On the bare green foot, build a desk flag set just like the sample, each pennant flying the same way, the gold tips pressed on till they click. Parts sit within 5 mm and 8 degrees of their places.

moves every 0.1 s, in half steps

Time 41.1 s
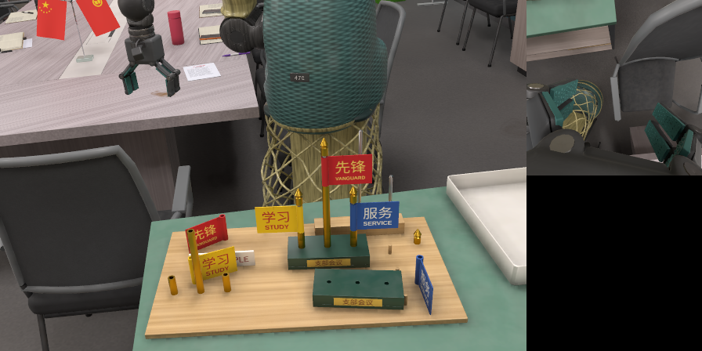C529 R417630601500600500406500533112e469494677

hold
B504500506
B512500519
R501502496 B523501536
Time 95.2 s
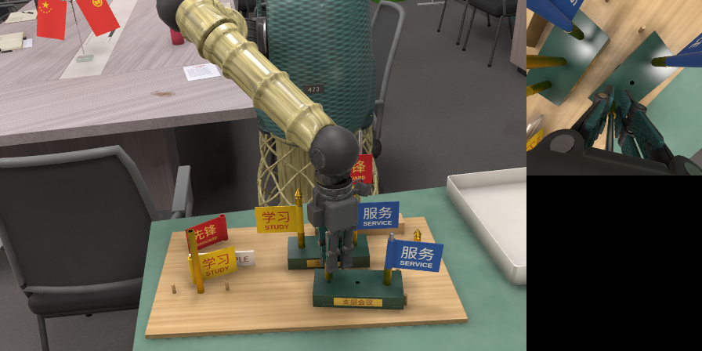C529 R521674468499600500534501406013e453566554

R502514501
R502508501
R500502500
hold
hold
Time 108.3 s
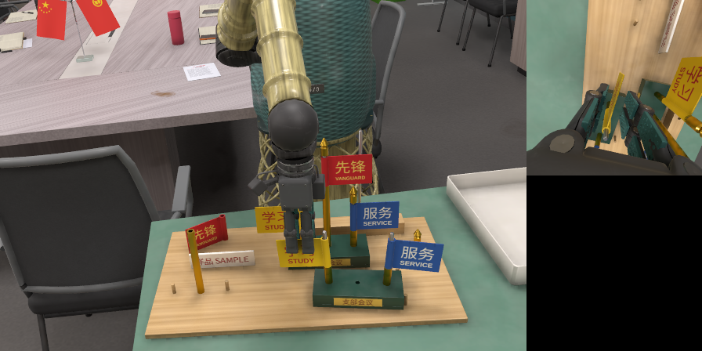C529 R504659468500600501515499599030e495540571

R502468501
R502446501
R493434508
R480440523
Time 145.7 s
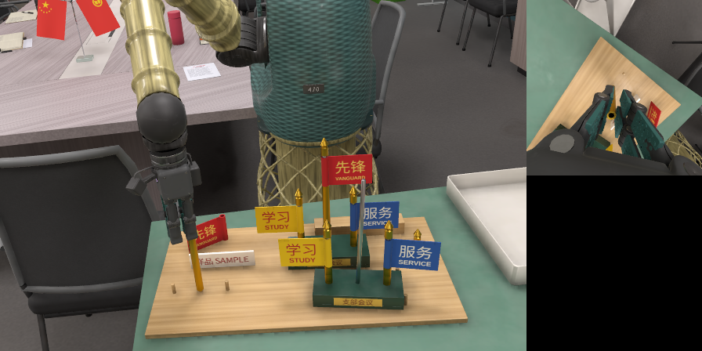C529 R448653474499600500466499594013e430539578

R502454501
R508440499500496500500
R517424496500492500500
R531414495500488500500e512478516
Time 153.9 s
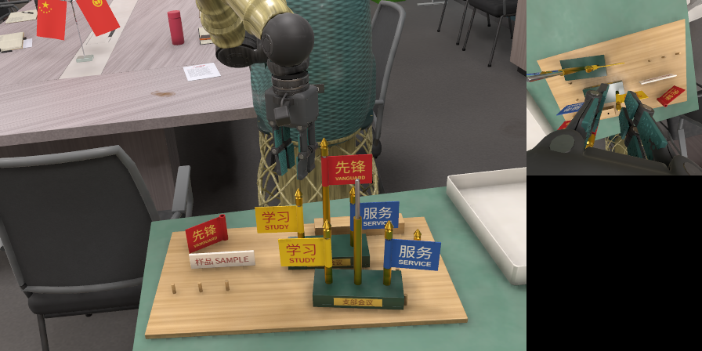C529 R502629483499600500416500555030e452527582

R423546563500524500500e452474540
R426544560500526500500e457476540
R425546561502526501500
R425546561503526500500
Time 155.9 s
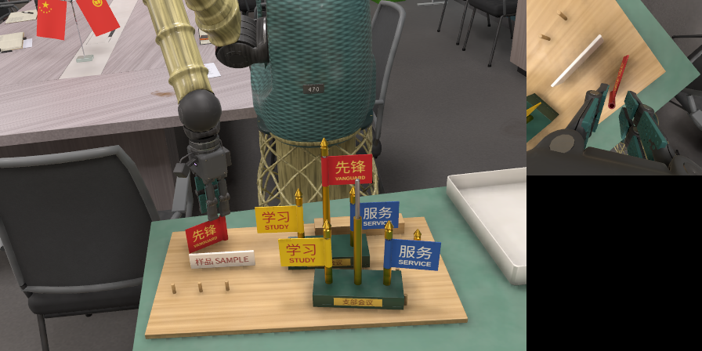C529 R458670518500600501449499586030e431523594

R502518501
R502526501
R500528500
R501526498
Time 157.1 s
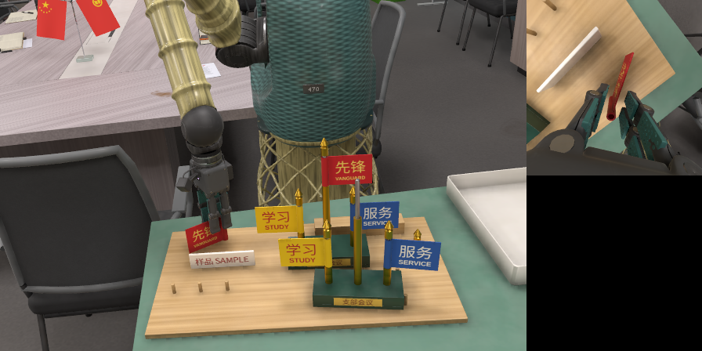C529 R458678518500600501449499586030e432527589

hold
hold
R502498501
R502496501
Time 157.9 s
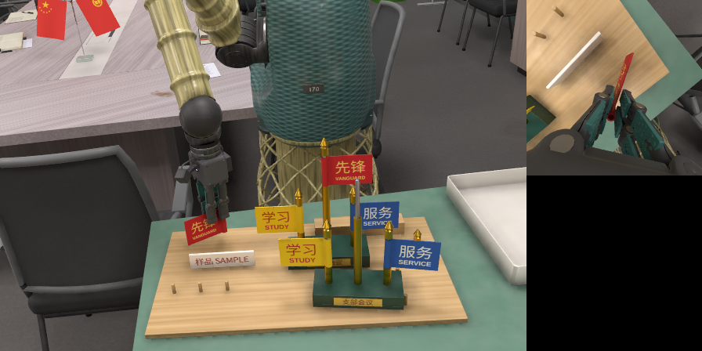C529 R459672518500600501449499586013e432524592

R505434497500486500500e480480538
R515422492500476500500e476480540
R530412484500462500500e477486533
R547412474502450501500e480494520
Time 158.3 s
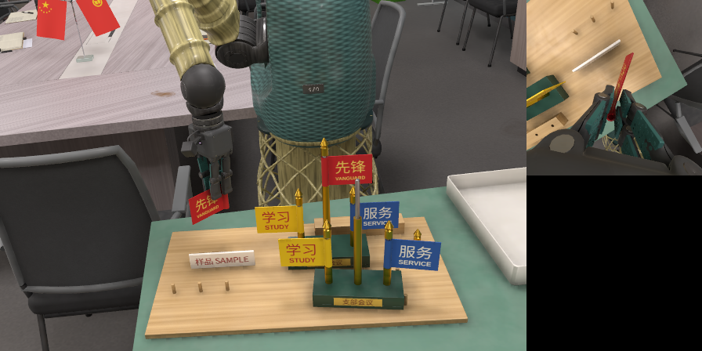C529 R463654516500600500430500572013e427520600

R560420465500438500500e484506500
R570432460500430500500e489516485
R579440455500424500500e495524469
R582444452500420500500e500530460
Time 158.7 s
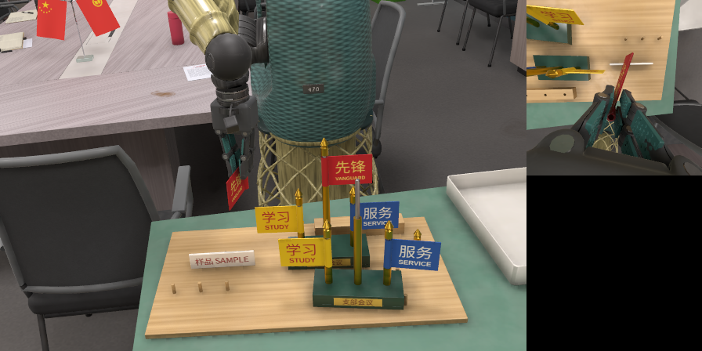C529 R479639506499600500403499525013e425523598

R582446449500416500500e504534456
R579448450500414500500
R579448447500412497500
R580448445500412497500
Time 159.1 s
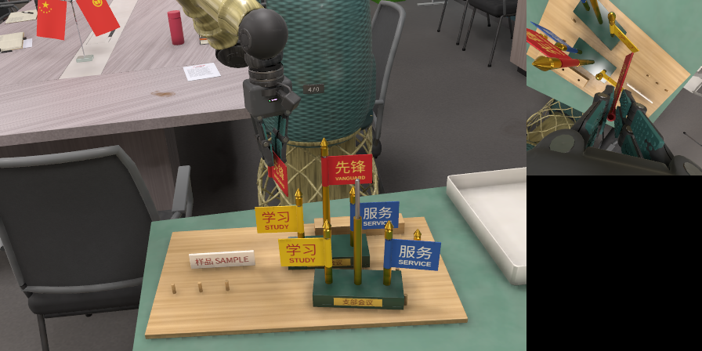C529 R496627495499600501408500460013e428530588

R579450444500416500500e532538446
R577450445499418502500e539540446
R579450444498422499500e549538447
R577450443498428499500e561534449
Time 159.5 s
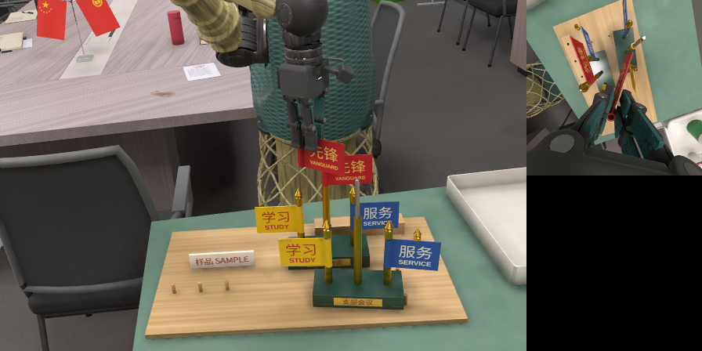C529 R513615482499600500447500415013e437538576

R578452441500438500500e572532451
R580456440500446500500e582534452
R578466441497458500500e586536456
R574478446497470500500
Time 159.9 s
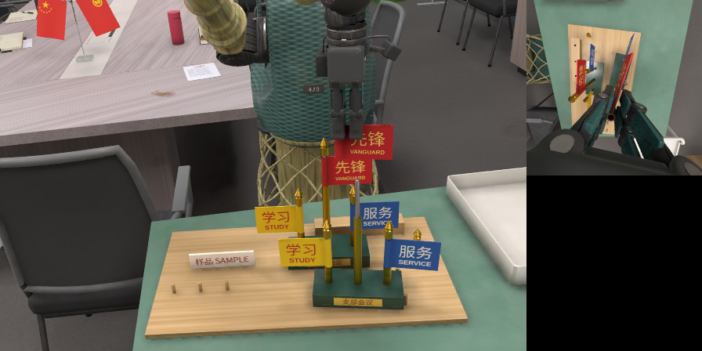C529 R529606470499600500482500402013e454546566

R557500460497484500500
R538518472
R518524486
R504518495500500500500
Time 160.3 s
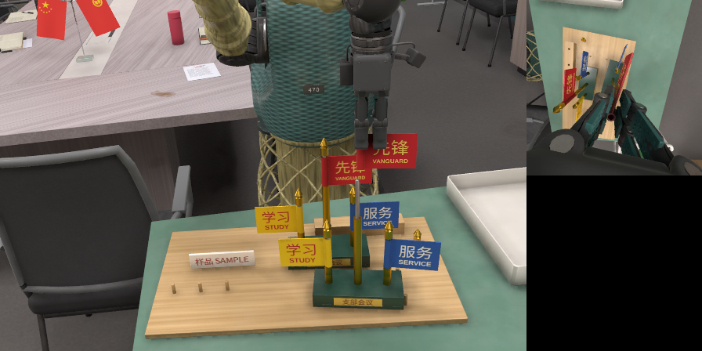C529 R536609464499600499486499401013e465551561

R502512501
R502508501
hold
R500502500
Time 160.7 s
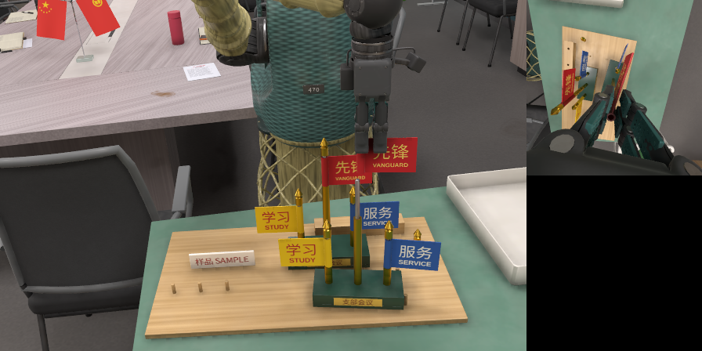C529 R536610464499600500486500401013e465551561

hold
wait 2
R496504499
R490510499
R492512501
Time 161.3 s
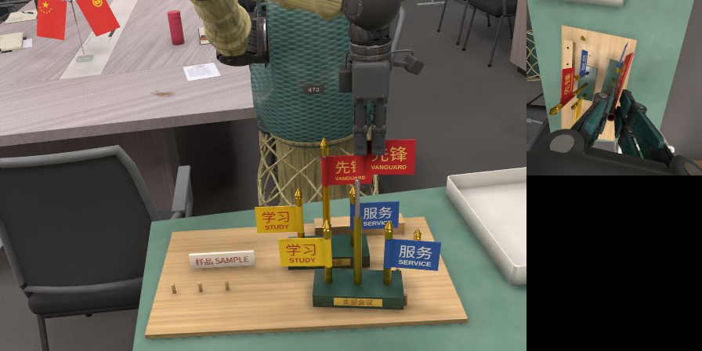C529 R535611464499600500486500401013e464552561

R497508500
R500506500
R500508500
R499510502
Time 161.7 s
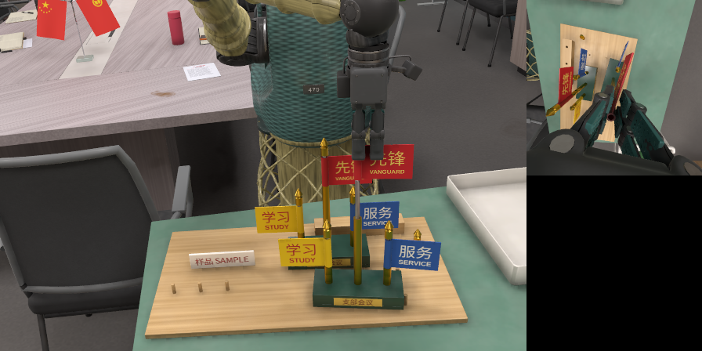C529 R535613464499600500486500401013e463552561

R499510502
hold
hold
hold
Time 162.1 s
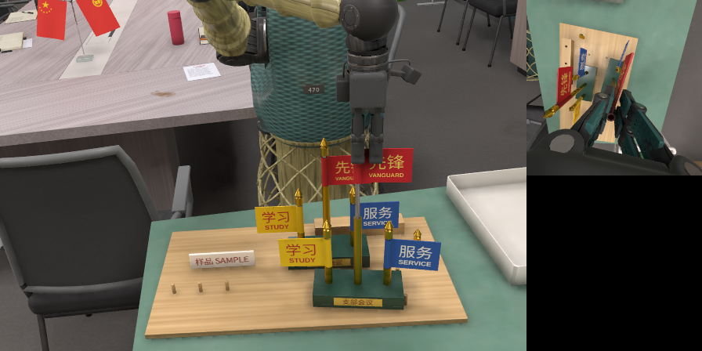C529 R535615464499600500486500401013e463552561

R500510500
R500524500
R501544498e488516492
R500558500e485522487
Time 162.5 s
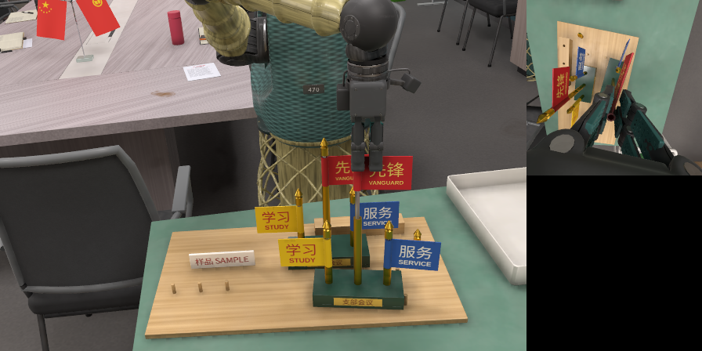C529 R535620464499600500486499401013e462554559

R500560500
R502552501
R503536503
R502522501
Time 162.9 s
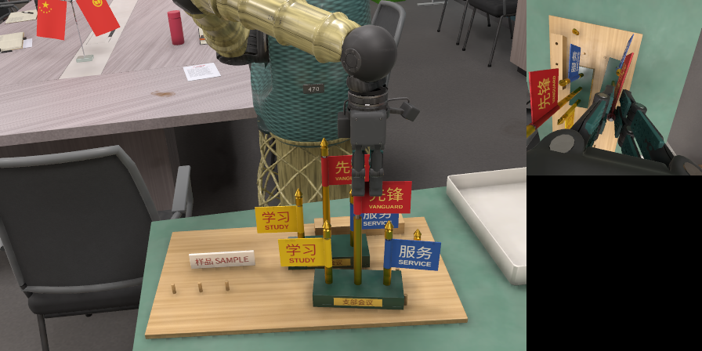C529 R535631464499600500487500401013e460558557

R500512500
R500508500
R500504500
hold
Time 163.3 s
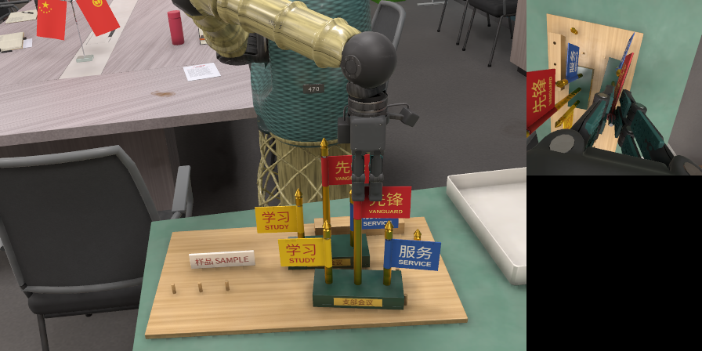C529 R535633464499600500487500401013e460558557

hold
R500502500500500500517
hold
hold
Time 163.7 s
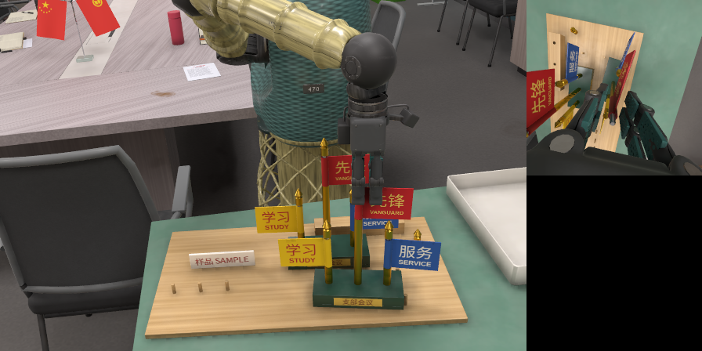C529 R535634464499600500487500401030e460558557

hold
R502490501
R502478501
R502456501
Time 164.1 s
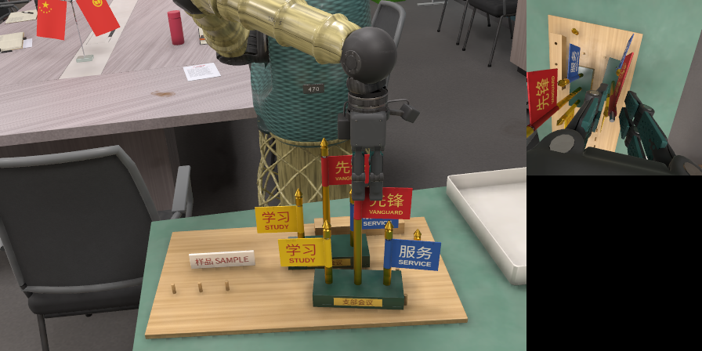C529 R535630464499600500487500401030e461557557

R502432501e504482511
R509430508500504500500
R523450520500506500500
R539484534500512500500
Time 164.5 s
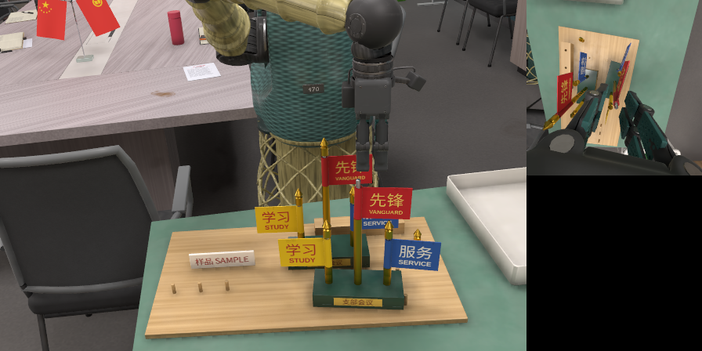C529 R538618467499600499483499401030e462553560

R555518546500520500500
R563544556500526500500
R565558560500532500500e522490506
R563562561501536498500
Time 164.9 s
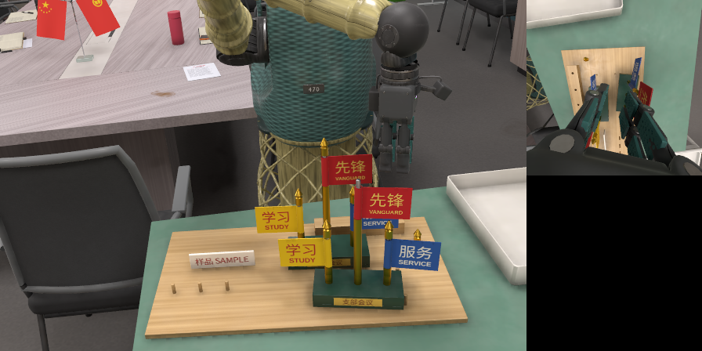C529 R552628479499600499462499408030e467549562

R559564566501540498500
R554564569500540500500
R550564573500538500500e529484512
R541572568501534498500e526490507
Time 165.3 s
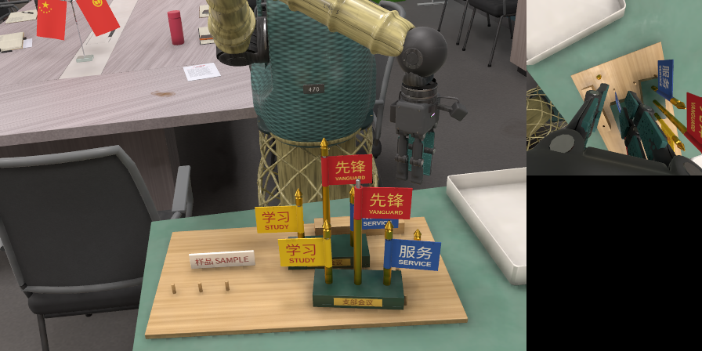C529 R563643495499600499437499423030e474545565

R532582557501530498500e530498502
R525592544500524500500e531512495
R518600531500516500500e528524487
R510596519e522530482
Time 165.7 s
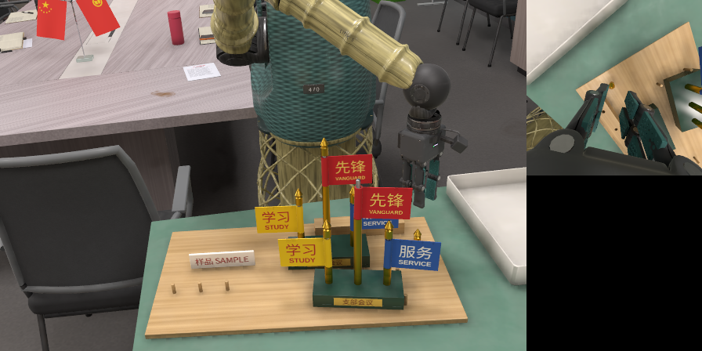C529 R568664503498600500425499434030e481547564

R505580510e516530482
R502558504e510526485
R502538501500502500500
R502522501
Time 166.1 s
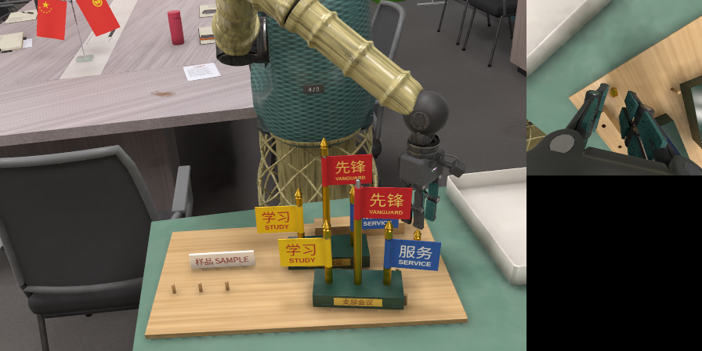C529 R569676504499600500425499434030e484553560

R502512501
R500506500
hold
hold
hold
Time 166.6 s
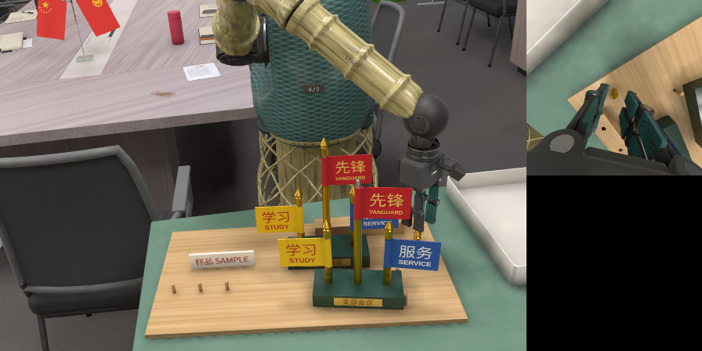C529 R569677504499600500425499434030e485554560

R499510502
R499522502
R500532500
R501534498
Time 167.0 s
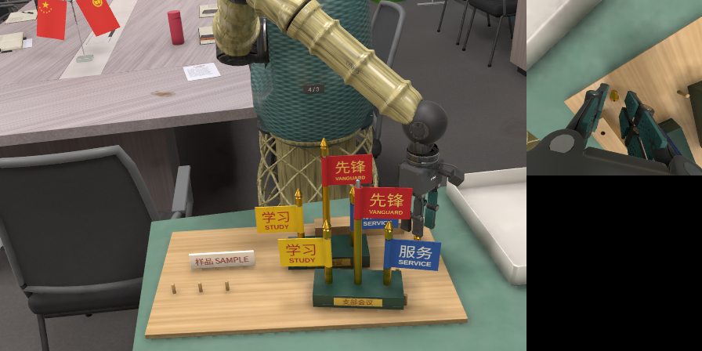C529 R569681504499600500425499434030e486556559

R500532500
R500526500
R500516500498498499500
R500508500
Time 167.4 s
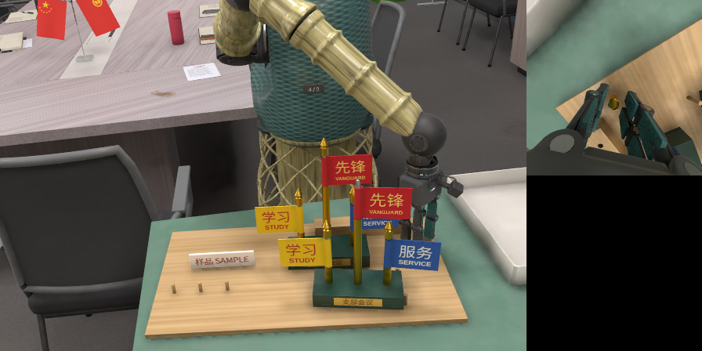C529 R569687504499600500425499434030e487558558

R499502502500500500500
hold
hold
R502500501500500500470
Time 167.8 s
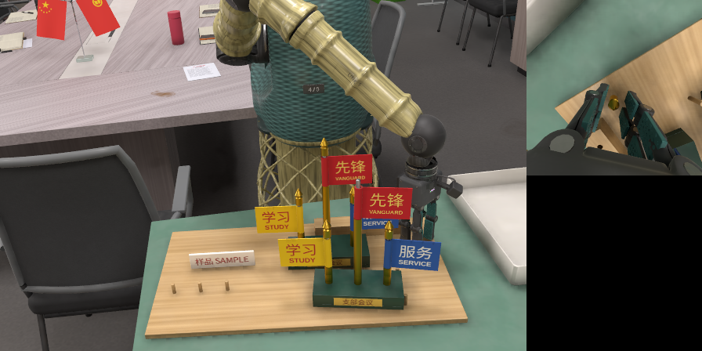C529 R568687504499600500425499434030e487559558

hold
hold
hold
R500496500e494502498
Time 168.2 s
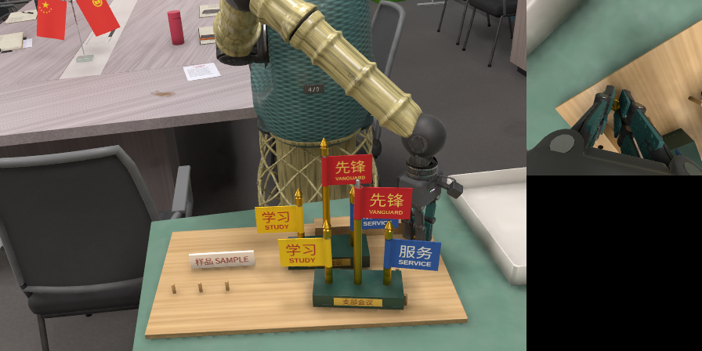C529 R569687504499600500425499434011e488559558

R500484500e492496501
R498470499e492486506
R500450500e488474514
R500428500e483466517
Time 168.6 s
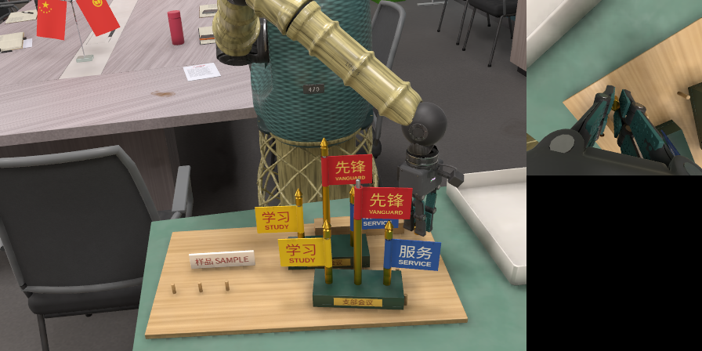C529 R569679504499600499425499434011e486556559

R495408496e477460523
R489396491e472456526
R483396485e469460523
R474400475e467466519
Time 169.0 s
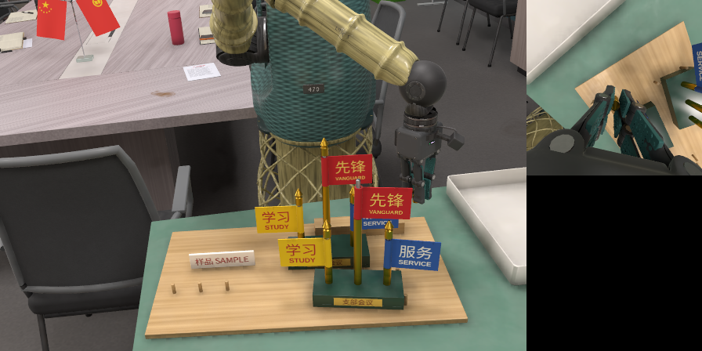C529 R566657501499600499425499434011e480546564

R462414458e464480511
R450426445e461492505
R444430440e463496502
R444428437e469498502
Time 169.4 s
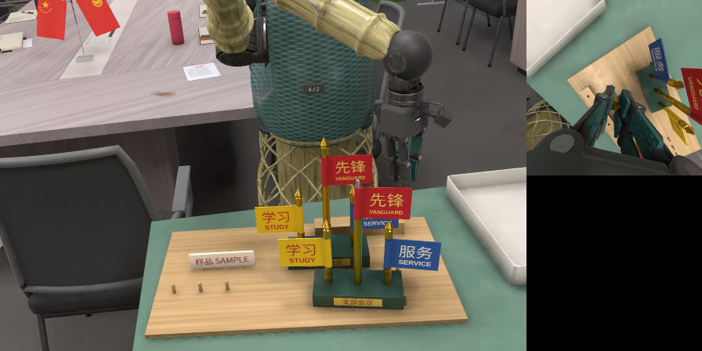C529 R555640489500600500425500434011e471543566

R446428437e476500500
R446430437e479502500
R445430435e484504497
R445432435e488508495
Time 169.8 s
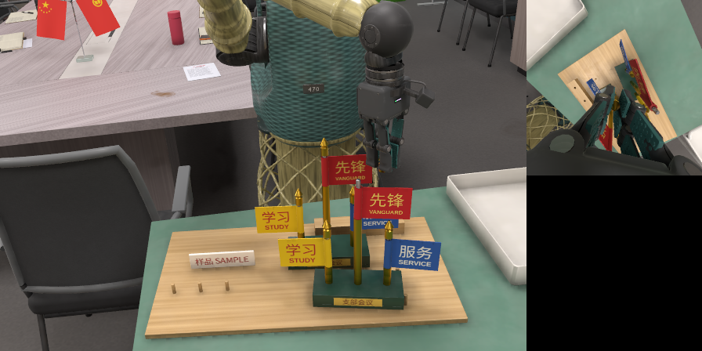C529 R542624475499600500425500434011e466544566

R445440438
R447450440
R459476450
R472502465
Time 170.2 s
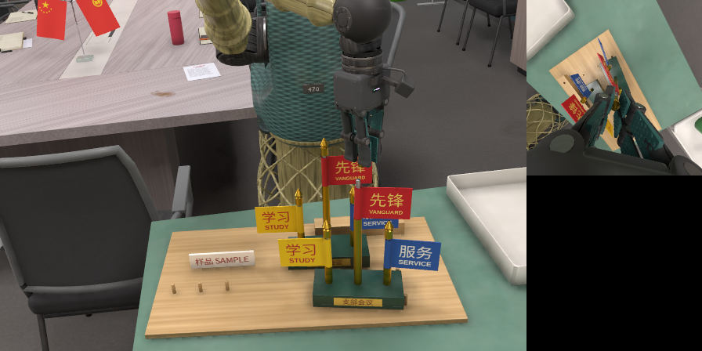C529 R532616464499600500425500434011e465547563

R488516484
R495516496
R499512502
R502506501
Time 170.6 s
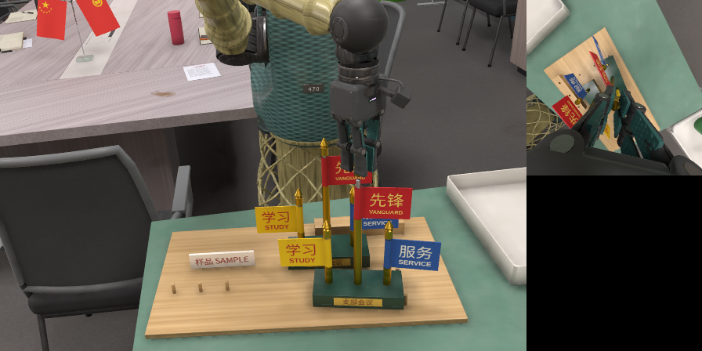C529 R531619462499600500425499434011e465549562

R503504500
hold
R500500500
hold
hold
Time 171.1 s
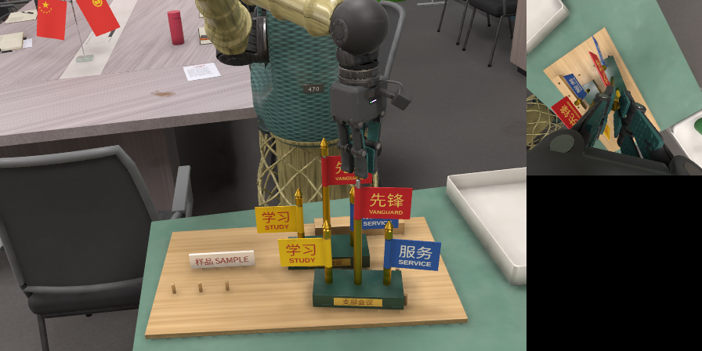C529 R531619462499600500425499434011e465549562

hold
R501504508
R501508514
R501508511
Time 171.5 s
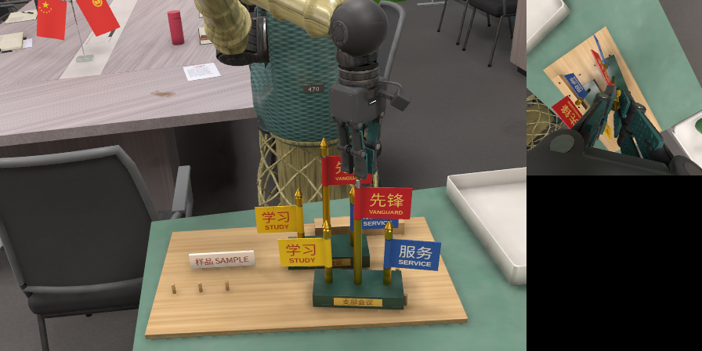C529 R531620464499600500425499434011e464548563

R500508506
R502508501
R502508501
R502508501
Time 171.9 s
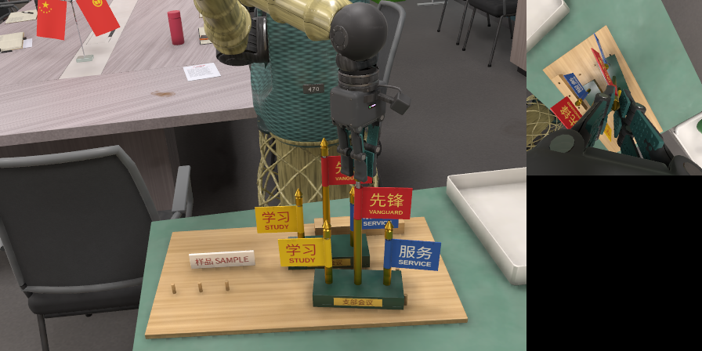C529 R531622464499600500425499434011e464548563

R502510501
hold
hold
hold
R499502502
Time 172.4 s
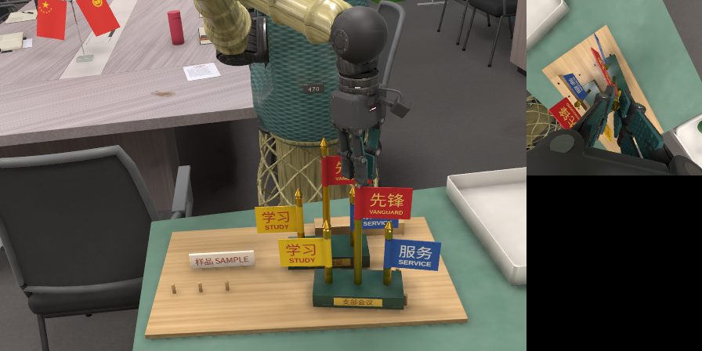C529 R531623464499600500425499434011e464548563

R496506502e490506496
R496510502
R497512500
R500512500
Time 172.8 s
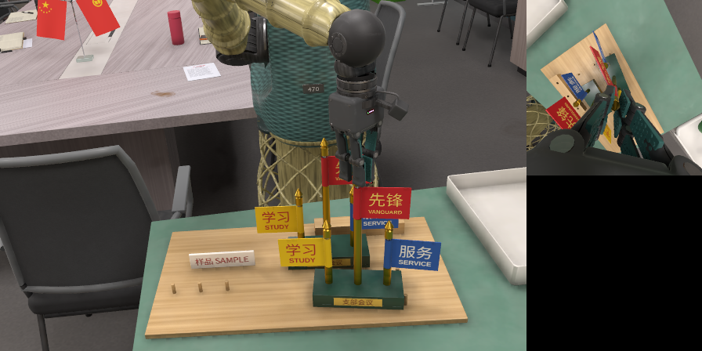C529 R530625465499600500425499434011e462549562

R502518501
R500520500
hold
R501520498
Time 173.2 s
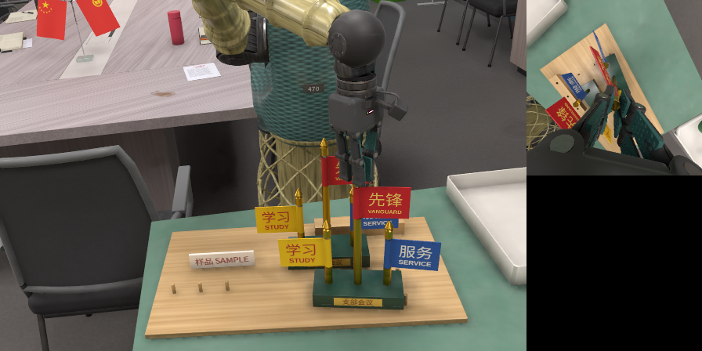C529 R530625465499600499425499434011e462549562

hold
hold
hold
R500512497
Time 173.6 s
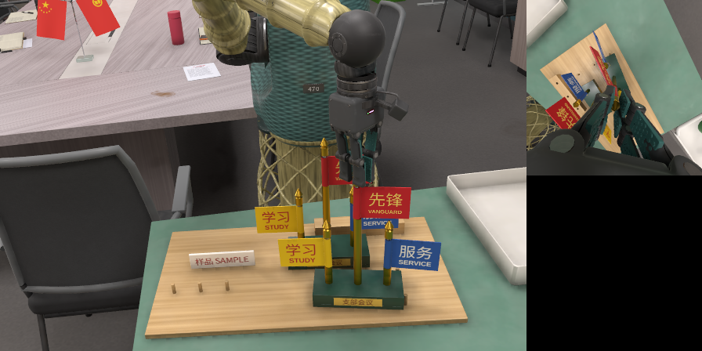C529 R530625465499600499425499434011e462549562

R501504498
R501500498501500498500
R503496500500500497500
R502496501500500494500
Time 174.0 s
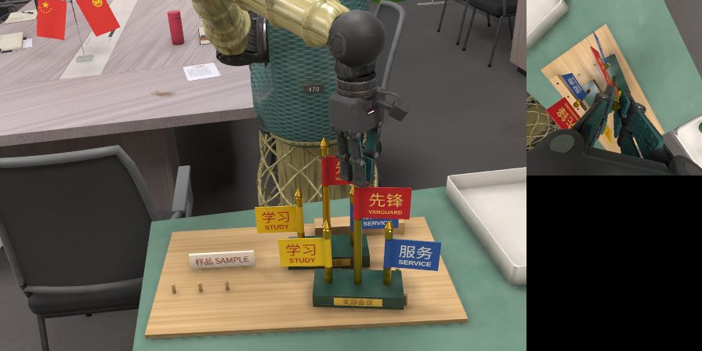C529 R531625465500600500425500434011e462549562

R502496501
R502500501
R503502500500500497500
hold
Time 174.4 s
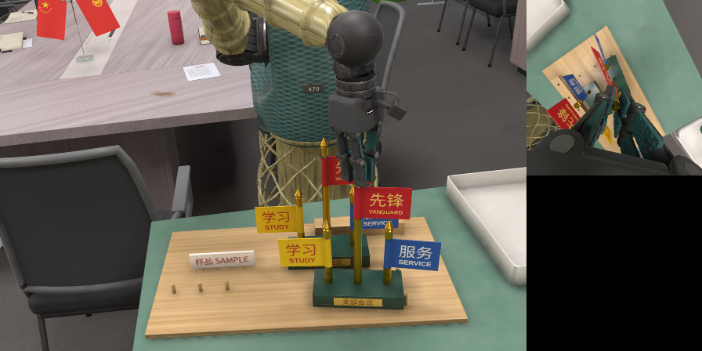C529 R531625465501600499425501434011e461549562

R500500500
R500500500500500497500
hold
R500500500500500500519
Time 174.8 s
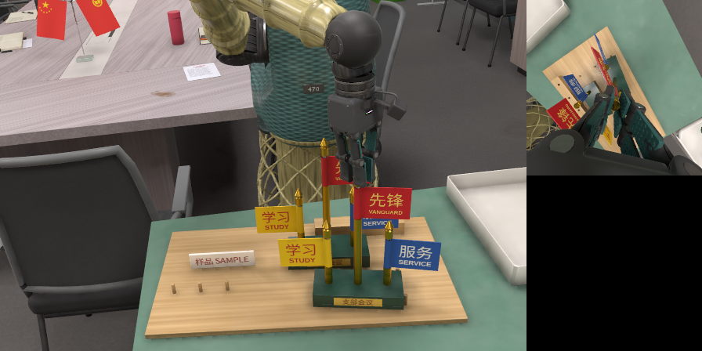C529 R531625465502600500425501434011e461549562

hold
hold
hold
R500498500
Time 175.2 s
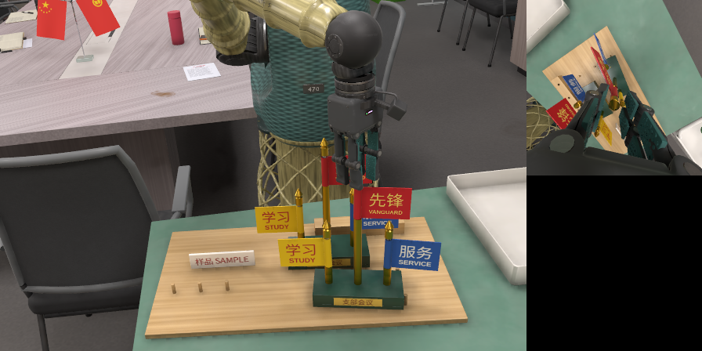C529 R531625464502600499425501434030e461549562

R502484501
R502464501
R502446501
R500438500e505488510
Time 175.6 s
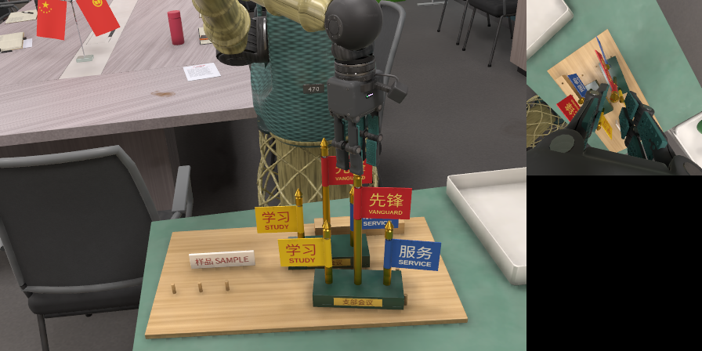C529 R531616465502600499425501434030e462547564

R500436500e505488510
R499436502e508486509
R502444501
R502458501
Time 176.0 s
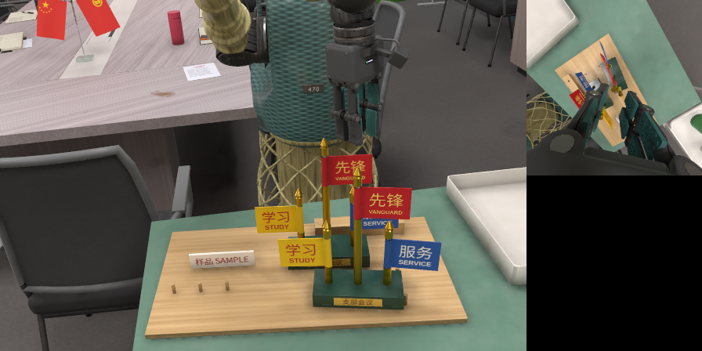C529 R531603465502600499425501434030e464544566

R500480500
R500494500
hold
hold
